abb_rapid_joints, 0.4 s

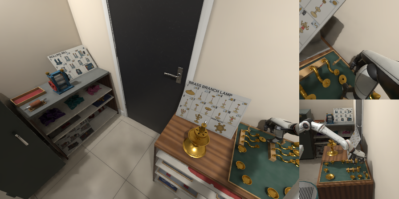R joints 21 56 64 30 40 -74, 835 -198 844, 2 1 -100, 97 24 2, 35, tips 22 26 168, 23 103 159, 9 62 106, -14 57 94, -30 56 85. Torso joints 517. Base. Camera 14 200 1591, 63 40 -67, 53 -85 0
MoveAbsJ [21.4,56.0,63.8,29.9,39.6,-74.1], vmax, fine, tool0;
g_MoveTo 34.9;
Set_thumb [22.3,26.0,168.3];
Set_index [22.9,102.7,158.8];
Set_middle [8.8,61.7,105.6];
Set_ring [-13.9,57.0,93.8];
Set_little [-30.4,55.6,84.7];
Set_torso [517.3];
Set_base [0.0,0.0,0.0];

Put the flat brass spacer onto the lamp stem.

MoveAbsJ [21.3,56.0,64.6,30.5,37.9,-73.3], vmax, fine, tool0;
g_MoveTo 30.9;
Set_thumb [22.8,30.2,158.5];
Set_index [22.8,102.6,159.1];
Set_middle [8.8,61.7,106.2];
Set_ring [-13.9,57.0,94.4];
Set_little [-29.4,55.6,84.7];
